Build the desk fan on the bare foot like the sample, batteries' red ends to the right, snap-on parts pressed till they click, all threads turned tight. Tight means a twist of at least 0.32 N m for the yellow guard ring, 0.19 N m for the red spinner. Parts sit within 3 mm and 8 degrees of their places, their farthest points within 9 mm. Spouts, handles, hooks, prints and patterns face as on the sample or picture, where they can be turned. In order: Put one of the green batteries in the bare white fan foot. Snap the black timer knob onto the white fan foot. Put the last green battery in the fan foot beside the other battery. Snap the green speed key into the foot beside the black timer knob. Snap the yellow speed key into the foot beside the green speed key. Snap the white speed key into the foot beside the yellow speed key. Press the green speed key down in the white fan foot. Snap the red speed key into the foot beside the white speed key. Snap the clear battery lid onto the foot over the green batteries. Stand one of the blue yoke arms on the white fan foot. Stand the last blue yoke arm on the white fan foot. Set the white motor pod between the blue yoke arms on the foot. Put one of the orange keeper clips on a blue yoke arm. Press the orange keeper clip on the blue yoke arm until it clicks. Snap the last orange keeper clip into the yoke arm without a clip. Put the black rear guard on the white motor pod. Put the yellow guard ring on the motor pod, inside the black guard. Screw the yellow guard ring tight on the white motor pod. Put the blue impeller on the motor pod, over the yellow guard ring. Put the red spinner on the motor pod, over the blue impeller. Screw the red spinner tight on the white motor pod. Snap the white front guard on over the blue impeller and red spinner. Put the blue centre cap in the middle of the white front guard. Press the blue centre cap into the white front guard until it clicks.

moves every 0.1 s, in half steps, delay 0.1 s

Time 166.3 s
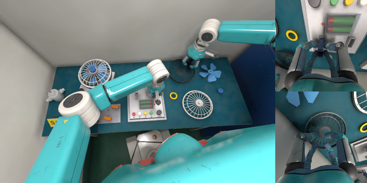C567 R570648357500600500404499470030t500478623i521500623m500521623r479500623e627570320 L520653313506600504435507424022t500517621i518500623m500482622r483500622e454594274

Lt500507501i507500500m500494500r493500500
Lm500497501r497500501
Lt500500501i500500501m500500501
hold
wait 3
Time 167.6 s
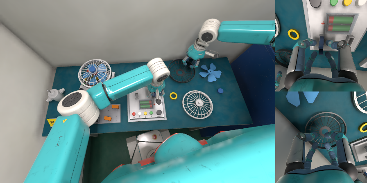C567 R570648357500600500404499470030t500478623i521500623m500521623r479500623e627569320 L520651313506600504435507424037t500525623i525500624m500475623r475500623e454593274

L475450487
L448470478t500499500i499500500m500501500r501500500
L419486465
L398496457499502502500
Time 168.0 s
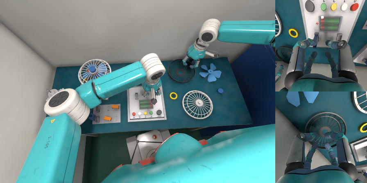C567 R570648357499600500404499470030t500478623i521500623m500521623r479500623e627569320 L512642310506600504435507425036t500524623i525500624m500475623r475500623e447590274

L389500455498502504500
L385502453498502504500
L385502453498502504500
L385502453497502505500
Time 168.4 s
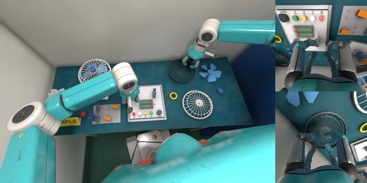C567 R570648357499600500404499470030t500478623i521500623m500521623r479500623e627570320 L488642301504600503434505425035t500524623i524500624m500476623r476500623e425591264

L385502453
L387502454498502504500e420470423
L385504453497502505500e425462419
L385504453
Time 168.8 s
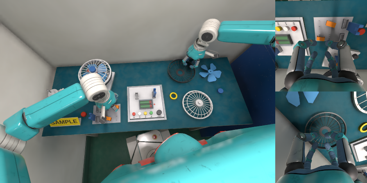C567 R570648357499600500404499470030t500478623i521500623m500521623r479500623e627570320 L463643291501600502433502426035t500524623i524500624m500476623r476500623e406587248

L397506456
L412508462
L439510474
L467512485499500502500
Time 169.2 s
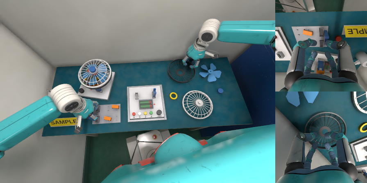C567 R569648357500600500404499470030t500478623i521500623m500521623r479500623e627569320 L443645283500600501432501426035t500524623i524500624m500476623r476500623e394579230

L487510495
hold
hold
hold
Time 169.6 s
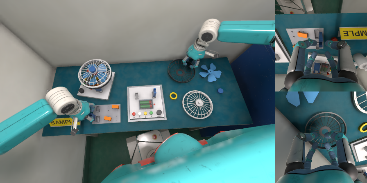C567 R570648357500600500404499470030t500478623i521500623m500521623r479500623e627569320 L439647281500600501432500426035t500524623i524500624m500476623r476500623e393578227

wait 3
L502506496
L502516496
L502530496
L501540498498500499500
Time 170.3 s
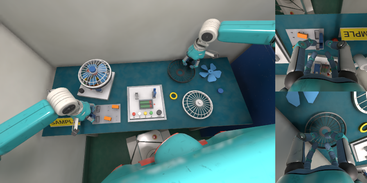C567 R570648357500600500404499470030t500478623i521500623m500521623r479500623e627569320 L439649281500600501432500426035t500524623i524500624m500476623r476500623e393579227

L501534498
L501522498t500495500i495500500m500505500r504500500
L499510497t500488500i487500500m500512500r512500500
Lt500488500m500512500r512500500
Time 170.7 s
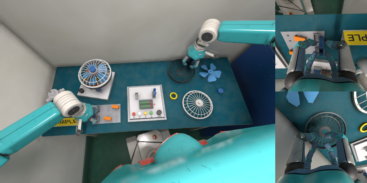C567 R570648357500600500404499470030t500478623i521500623m500521623r479500623e627569320 L439656281500600500432500426033t500523623i523500624m500477623r476500623e395583227

Lt500495498i492500497m500508497r507500497
Lt500487492i479500487m500520488r520500488
Lt500478485i468500476m500531477r530500478
Lt500475482i466500472m500533473r533500474
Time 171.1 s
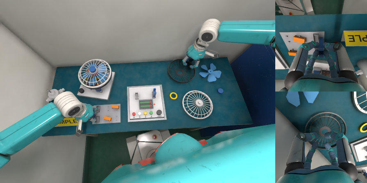C567 R570648357500600500404499470030t500478623i521500623m500521623r479500623e627569320 L439657281500600500432500426016t500515623i515500624m500485623r485500623e395583227

Lt500473479i463500466m500537467r536500468
Lt500473478i462500464m500537465r537500466
hold
Lm500538464r537500466
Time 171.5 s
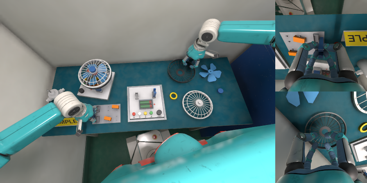C567 R570648357500600500404499470030t500478623i521500623m500521623r479500623e627569320 L439657281500600500432500426012t500512621i513500622m500487622r486500622e395583227

L501494498
L501484498
L502470501
L505456503
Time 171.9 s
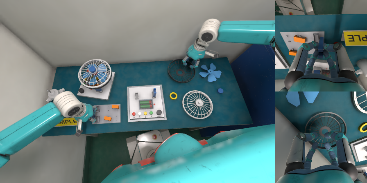C567 R570648357500600500404499470030t500478623i521500623m500521623r479500623e627569320 L439656281500600500432500426012t500512621i513500622m500486622r486500622e395583227

L515450505
L542458519
L570474535
L594484550
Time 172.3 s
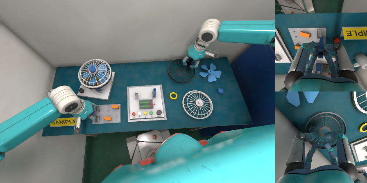C567 R569648357500600500404499470030t500478623i521500623m500521623r479500623e627569320 L441648282500600500432500426012t500512621i513500622m500486622r486500622e395580230

L606488556
L613490560501498498500
L613490560
L612490557
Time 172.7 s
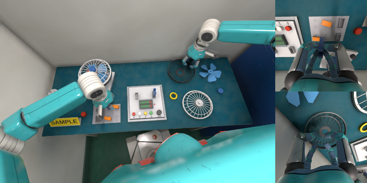C567 R569648357500600500404499470030t500478623i521500623m500521623r479500623e627569320 L465644295500600500433500426012t500512621i513500622m500486622r486500622e408587250

L611492556500498500500
L600496551
L584500543
L553506527
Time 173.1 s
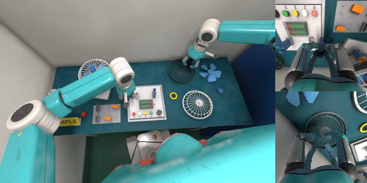C567 R570648357500600500404499470030t500478623i521500623m500521623r479500623e627569320 L488644307500600499434500425012t500512621i513500622m500486622r486500622e428590266

L528510512
L510506503
L504500500t500474480i462500463m500538463
L500498500
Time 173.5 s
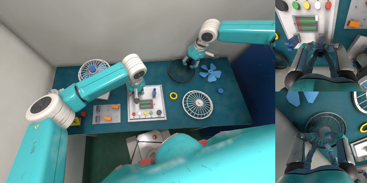C567 R570648357500600500404499470030t500478623i521500623m500521623r479500623e627569320 L496645311500600500434500425012t500512621i513500622m500486622r486500622e436590270

hold
hold
hold
hold
L501498498501500498500
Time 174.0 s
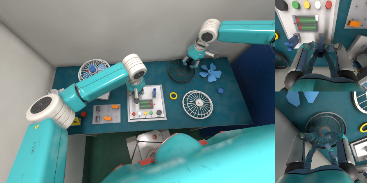C567 R570648357500600500404499470030t500478623i521500623m500521623r479500623e627569320 L496646311501600500434500425012t500512621i513500622m500486622r486500622e436591270

L499502497502500496500
L497506496501500494500
L496508498502500492500
L498508499
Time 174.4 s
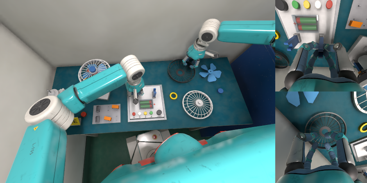C567 R570648357500600500404499470030t500478623i521500623m500521623r479500623e627569320 L496647311504600501434503425012t500512621i513500622m500486622r486500622e435591269

L501508498501502498500
L501508498
L501508498
L499508497
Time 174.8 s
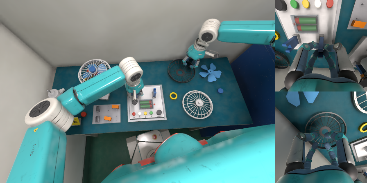C567 R570648357499600500404499470030t500478623i521500623m500521623r479500623e627569320 L496649311506600501433505426012t500512621i513500622m500486622r486500622e434593268

L499508497
L497510496
L497512496
L496514498e498502499
